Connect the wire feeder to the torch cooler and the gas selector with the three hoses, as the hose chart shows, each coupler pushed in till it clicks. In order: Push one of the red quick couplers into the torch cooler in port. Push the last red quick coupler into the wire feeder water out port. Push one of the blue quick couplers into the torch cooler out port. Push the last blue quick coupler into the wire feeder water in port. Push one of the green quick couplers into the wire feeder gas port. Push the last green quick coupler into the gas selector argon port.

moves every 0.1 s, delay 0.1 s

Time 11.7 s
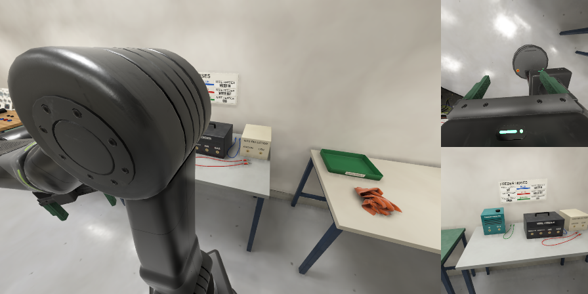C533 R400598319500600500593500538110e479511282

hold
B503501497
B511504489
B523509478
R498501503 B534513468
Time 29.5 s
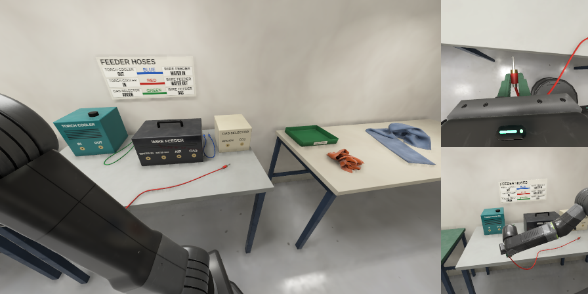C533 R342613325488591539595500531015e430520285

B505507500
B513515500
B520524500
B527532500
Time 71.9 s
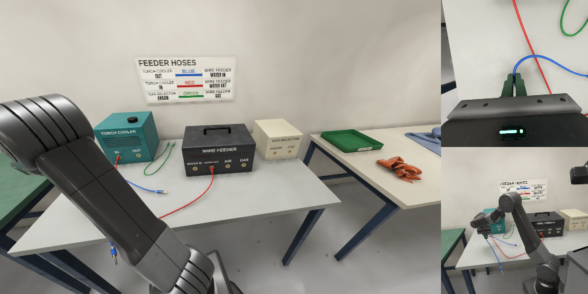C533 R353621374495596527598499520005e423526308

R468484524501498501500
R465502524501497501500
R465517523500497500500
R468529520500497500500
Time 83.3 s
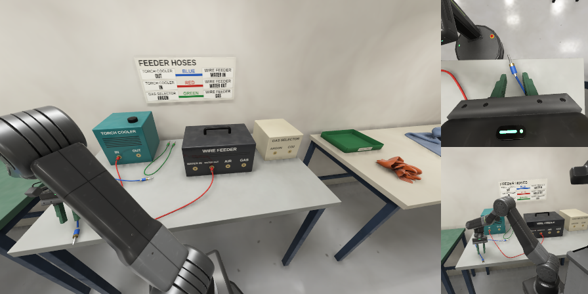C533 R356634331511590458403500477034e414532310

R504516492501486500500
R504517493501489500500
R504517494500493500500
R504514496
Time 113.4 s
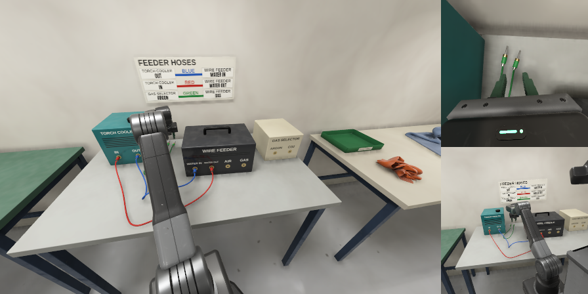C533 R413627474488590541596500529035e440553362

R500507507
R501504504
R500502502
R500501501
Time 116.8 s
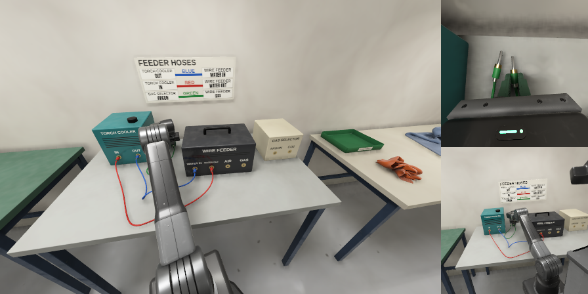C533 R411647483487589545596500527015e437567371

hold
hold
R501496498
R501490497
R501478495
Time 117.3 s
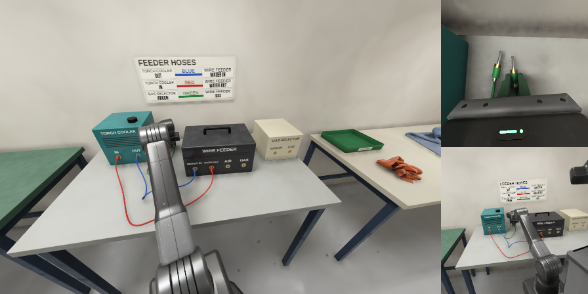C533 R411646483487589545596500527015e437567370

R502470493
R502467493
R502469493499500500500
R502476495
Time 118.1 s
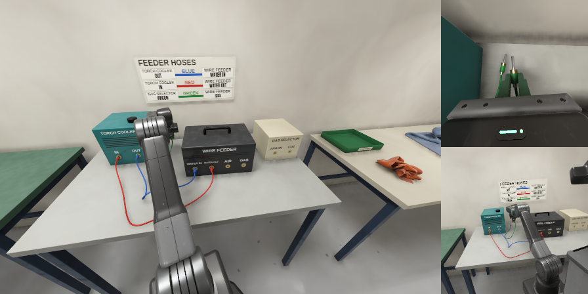C533 R412629480487589544596500527015e439558365

hold
R501495495
R503489490
R505480482
R506472474498501499500
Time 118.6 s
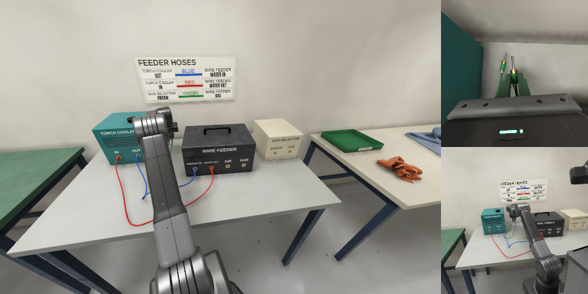C533 R413626477487589544596500527015e440555363

R508467467496502499500
R509465464495501498500
R509464461494501498500
R509466459493501498500
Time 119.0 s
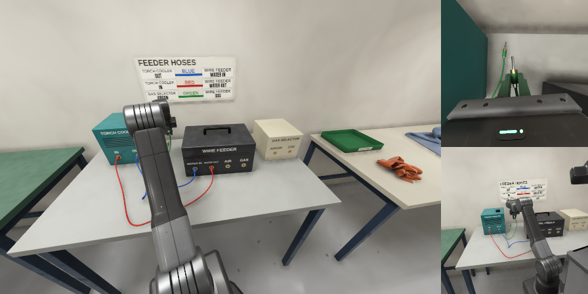C533 R416612463490591540597500525015e443542352

R510468457492501498500
R510470456491502498500
R510473454491502498500
R511476452491501498500
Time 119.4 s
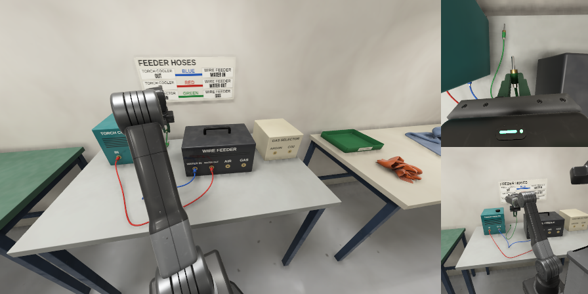C533 R420598444493595529597500523015e447531340

R511478450491501498500
R511481449491501498500
R511484448492501498500
R511488448493501498500
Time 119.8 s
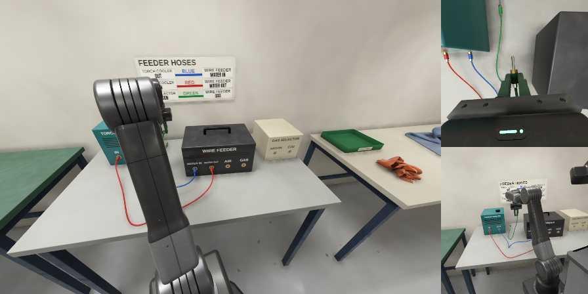C533 R424589423496598518598500521015e452522326

R511492448494502498500
R512495448495502499500
R516498449
R521500451498501500500
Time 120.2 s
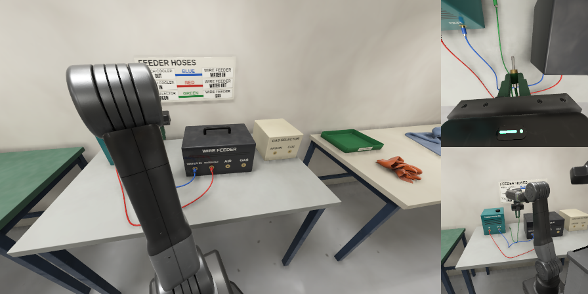C533 R429586400498599511598500519015e459515309

R527504455500501500500
R533507461501501500500
R538511468502502500500
R542514476504502500500
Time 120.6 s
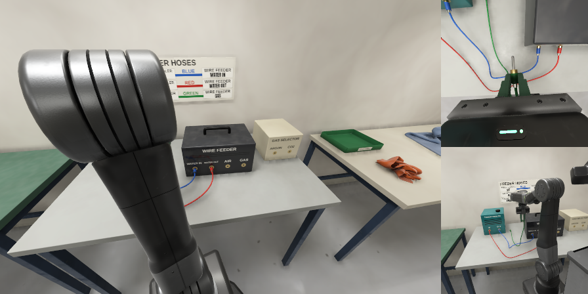C533 R442589382498599512599500517015e469511291

R545517484505501500500
R546519490506501501500
R546520497507502501500
R547520501508502500500
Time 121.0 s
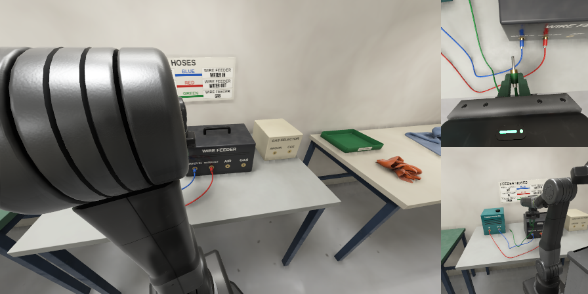C533 R461597375496598520599501515015e476511278

R547521503508501500500
R547522505507501500500
R547522507507502500500
R547522508507502500500
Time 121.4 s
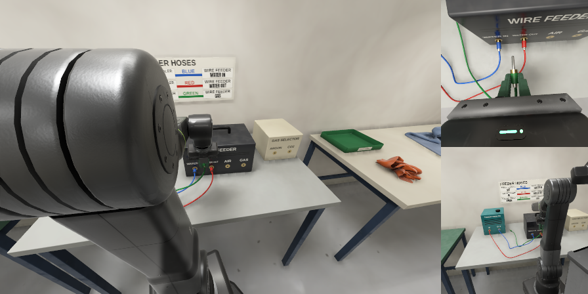C533 R482606377495595531599500513015e474511275

R546522509506501500500
R545522511504501500500
R540521513503502500500
R534519514
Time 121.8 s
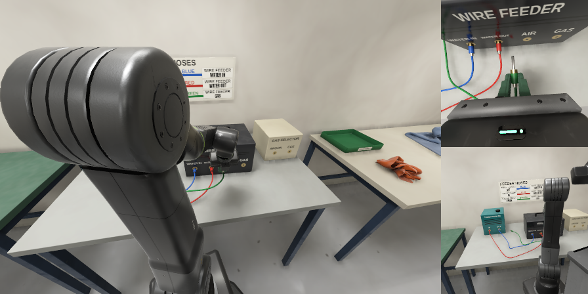C533 R502616380495592539599501511015e474510285

R524514511
R515509508
R508505505
R505502503
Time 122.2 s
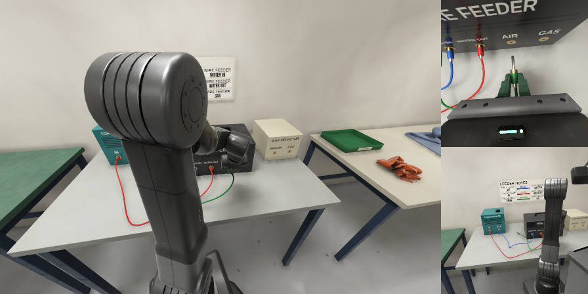C533 R511622384496592539600500510015e477511296

R502501501
R501501500
hold
R500500500
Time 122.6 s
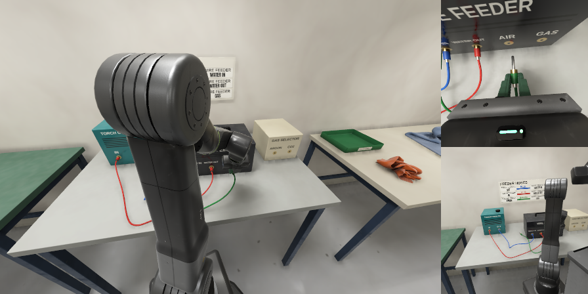C533 R512623385496592540600500510015e478512298

R499500500
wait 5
R499500500
hold
hold
hold
R504502501
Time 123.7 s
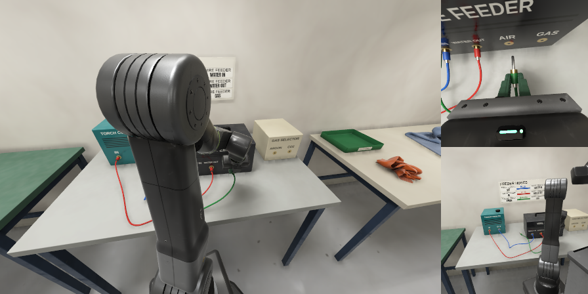C533 R512623385496592540600500510015e478512299

R509505503
R517510507
R523513510
R527515511
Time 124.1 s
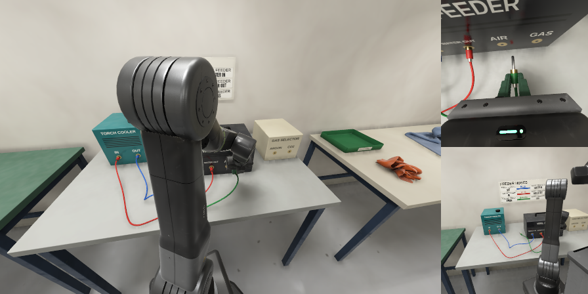C533 R518626388496592539600500510015e481512303

R527515510
R525514511501501499500
R520511512
R511506511
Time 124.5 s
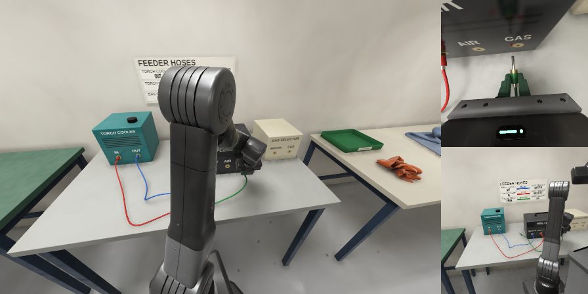C533 R529633392496592540600500509015e488516314

R503502511
R498499511
R498499509
R498499507
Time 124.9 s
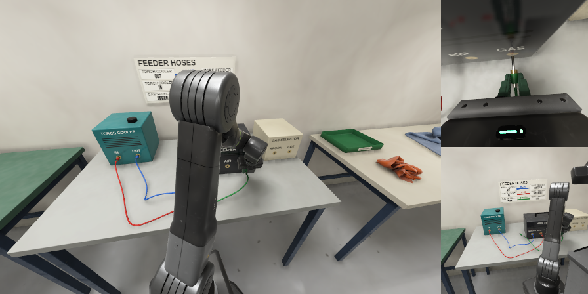C533 R531634398497592540600500509015e490518319

R498499506
R499499504
hold
hold
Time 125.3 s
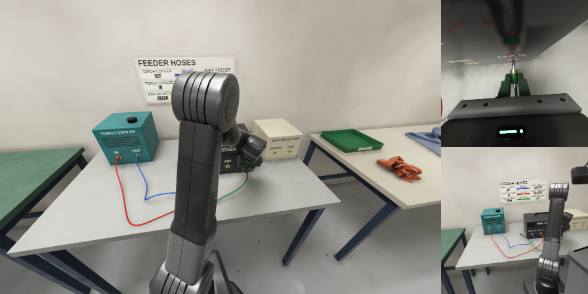C533 R531634400497591540600500509015e490519320

hold
R499500502
R498500505
R498500508
R498500511
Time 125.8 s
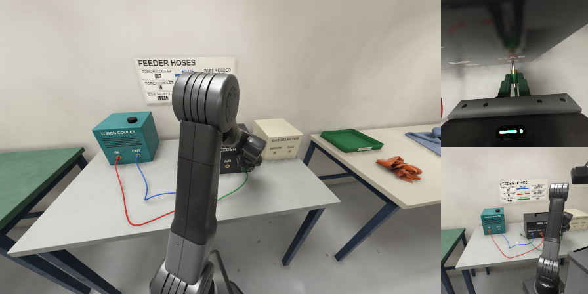C533 R530634401497591540600500509015e490519321

R498500512
R498500513501500500500
R498500516502500500500
R498500515
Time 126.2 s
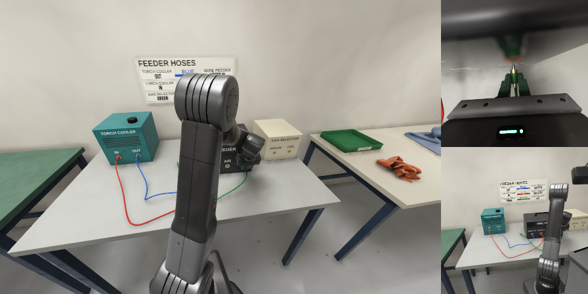C533 R530634405496592540600500509015e491520324

R498500511
hold
hold
R499500506
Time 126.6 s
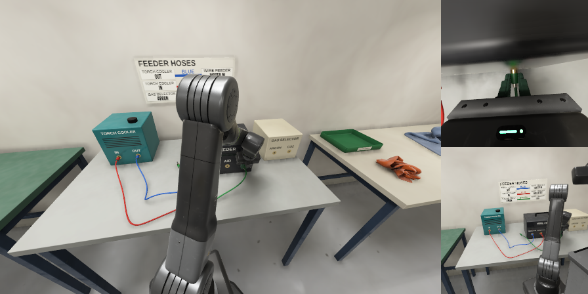C533 R530634406496592540600500509015e491520326

R499500503
R499500501501500500500
R499500498500500500500
hold
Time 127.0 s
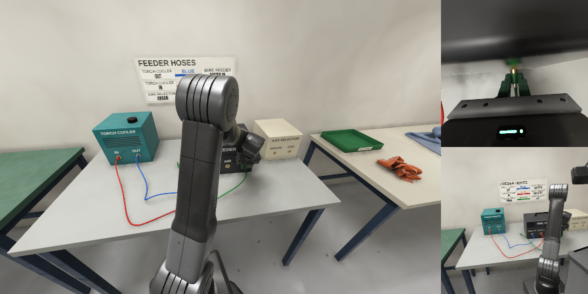C533 R530634405496591540600500509015e491520324

hold
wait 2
R499499498
hold
R499499498499499500519
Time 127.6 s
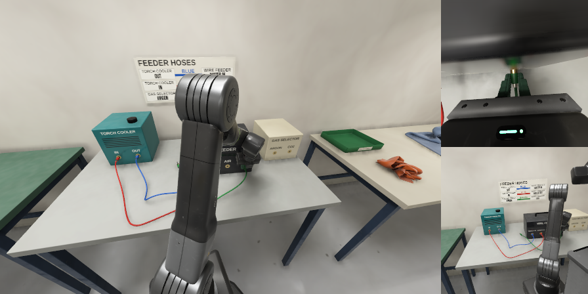C533 R530634405496591540600500509015e491520324

hold
hold
hold
hold
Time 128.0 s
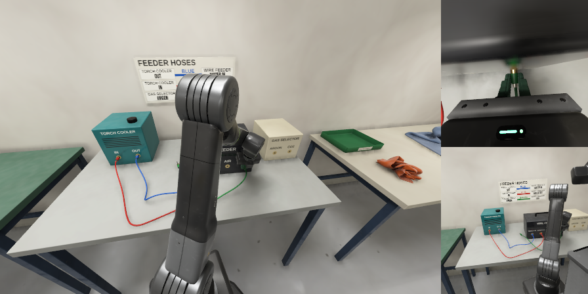C533 R530634405496592540600500510025e491520324

R500499499
hold
hold
hold
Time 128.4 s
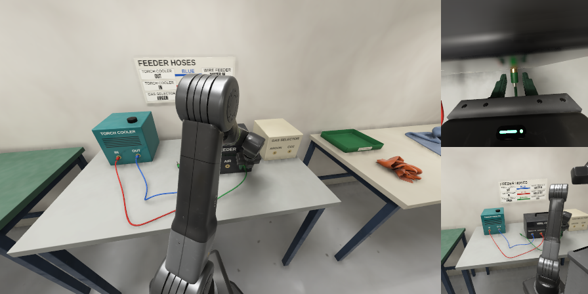C533 R530634405496592540600500510034e491520324

R499494497
R499486494
R497476490
R493470486
R479472481
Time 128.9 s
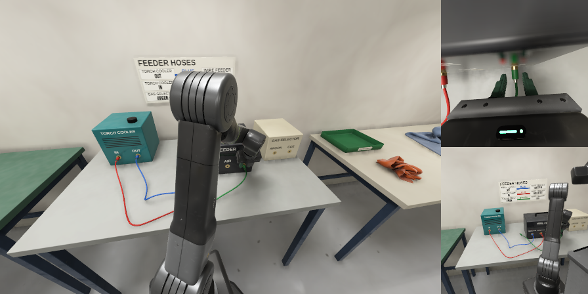C533 R530629403496592540600500510034e489518319

R465478478
R456487477497500499500
R452494478495500499507
R450498480492500499500
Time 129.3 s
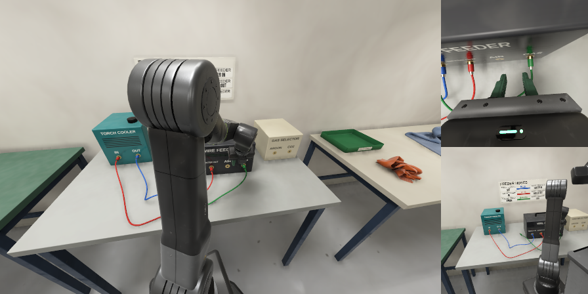C533 R516619394497592538600500510034e480513305

R449500480490500499514
R449500481489500500500
R449499483489500500507
R448498484490500499500
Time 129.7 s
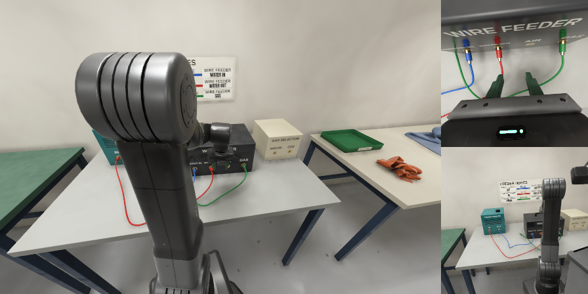C533 R494619386498597525600500509048e474511297

R448498484490500499507
R448498485492500500500
R447497488494500501507
R447497489
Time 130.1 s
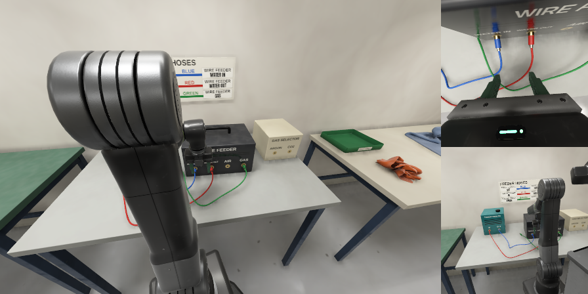C533 R472618379500599512600499509062e471511294

R447497491500499501507
R446498495504499501500
R446500502506500502507
R449505513508500502500
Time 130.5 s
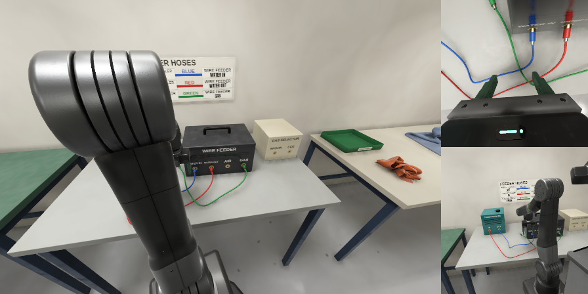C533 R448617376500599512600499510076e469511293

R454509525511500502507
R463513537512500503500
R474515545512500503507
R485517551512499502500
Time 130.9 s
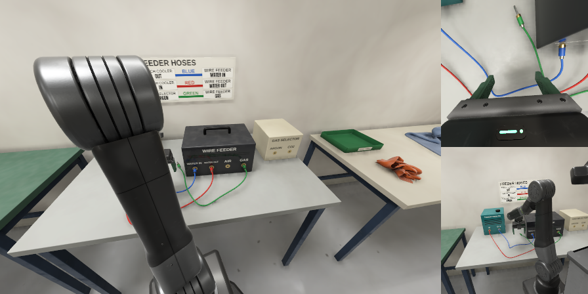C533 R429620386498597526600499509090e461513301

R492517552511499502507
R498516549509500502500
R502515544506500501500
R504511533504500501500
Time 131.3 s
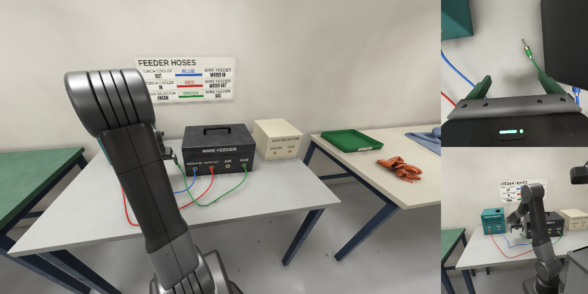C533 R425628407496592540600500510104e452518316

R504507521
R503503511
R502502507501500500500
R501501504
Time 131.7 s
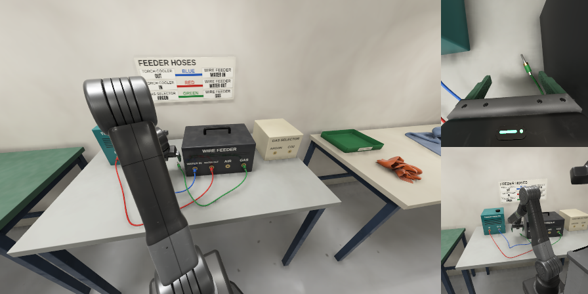C533 R426631418496590543600500510104e450521324

R501500502
R501500501
hold
hold
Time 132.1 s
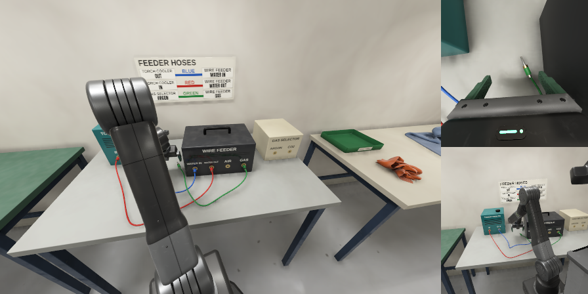C533 R426632419496590543600500510104e450522325

R500500499
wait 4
R501499499
R502498499
hold
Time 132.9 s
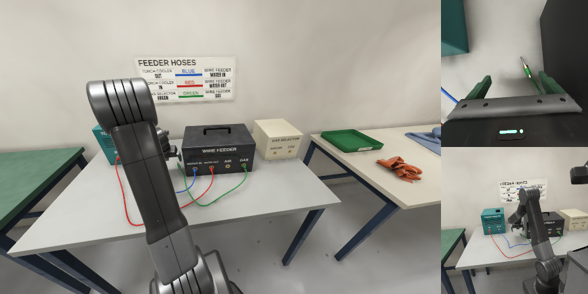C533 R426632419496590543600500510104e450522325

R501499499
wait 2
R501504500
R501510501
R502519503499500500500
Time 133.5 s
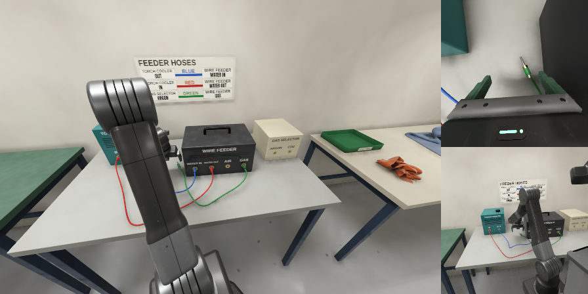C533 R426633419496590543600500510104e450522325

R503524504
R502523504499500500500
R501518503
R501513503
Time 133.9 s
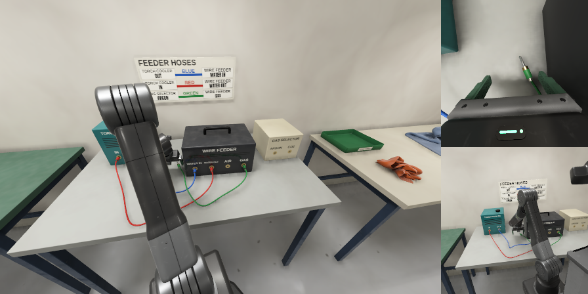C533 R427642421496591542600500510104e447526332

R500509502
R500506501
R500503501
R501501500
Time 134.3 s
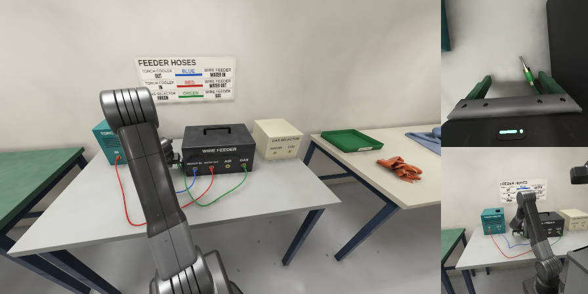C533 R427647422496591542600500510104e446528335

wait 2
R501501499500500500460
R501501499500500500460
R500501499500500500460
hold
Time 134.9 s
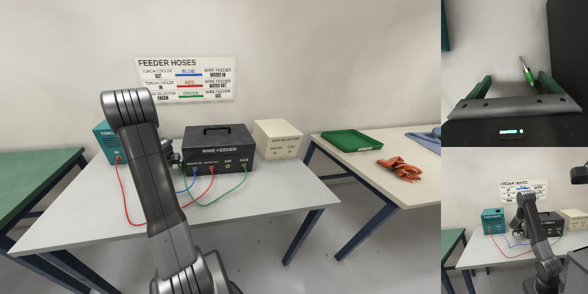C533 R427647423496591542600500510104e445529336

R500501499500500500460
R502501500499500501460
R503501500500500500460
R502501500500500500460
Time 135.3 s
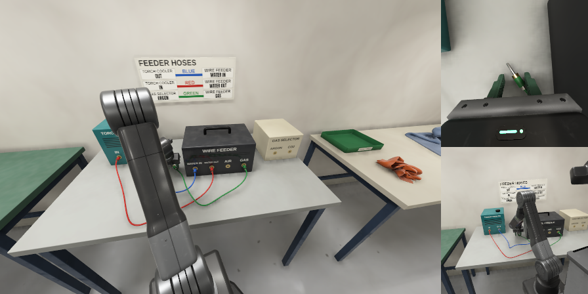C533 R427647423496591542600500510032e445529336

R501501500500500500475
hold
hold
hold
R501496499
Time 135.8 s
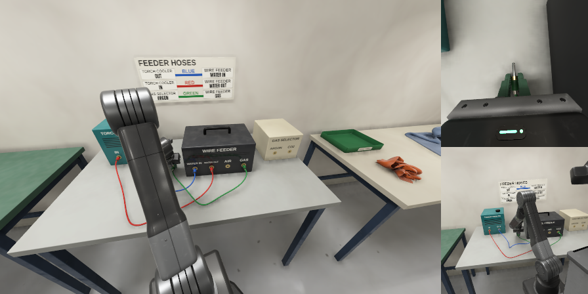C533 R427647423496591542600500510015e446529336

R501490498
R501479495
R501470493
R501467493
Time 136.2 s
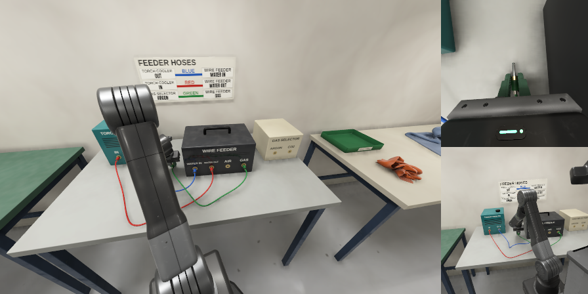C533 R427641421496591542600500510015e447526332

R500469494
R500477495
R500485496
R500493498
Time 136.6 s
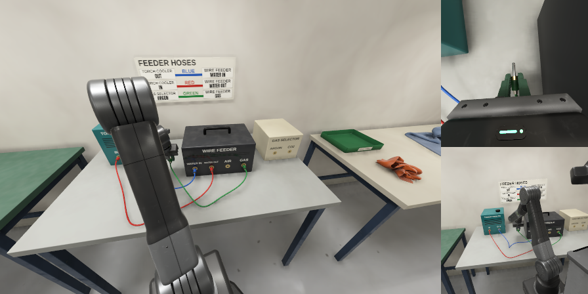C533 R427630419496591542600500510015e451521325

hold
hold
R501504499
R501511499
R501521499
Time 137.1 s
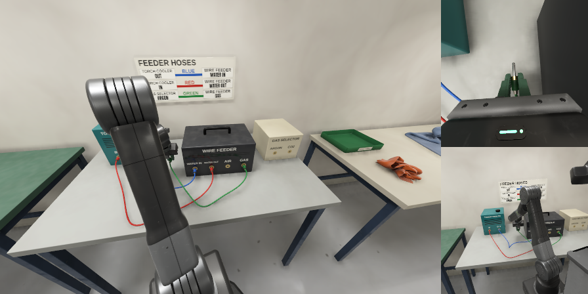C533 R427630419496591542600500510015e451521324

R500529499
R500531499
R500527499
R500519499
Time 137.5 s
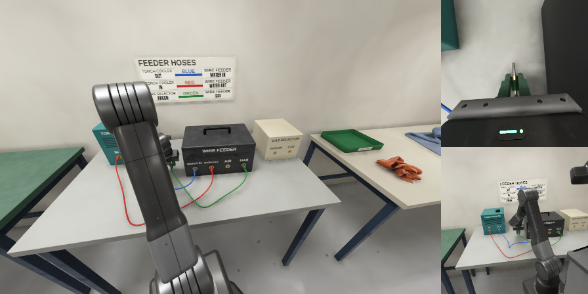C533 R427641419496591542600500510015e448525330

R501512499500500500515
R501505499500500500511
hold
hold
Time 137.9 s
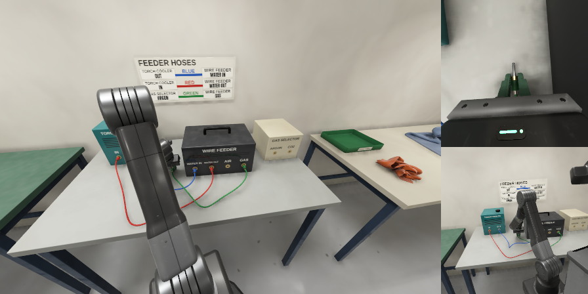C533 R427647419496591542600500510015e446527333

hold
hold
hold
hold
